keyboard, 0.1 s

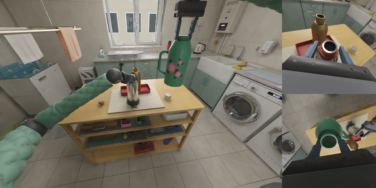R 200 38 520, 0 100 0, -100 0 -5, 51. L -69 317 666, 41 42 81, 89 0 -45, 67. Base. Head -8 35. Camera 571, 0 58 81, 100 0 0

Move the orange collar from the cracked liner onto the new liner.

R> a1 w1 x10 L> z8
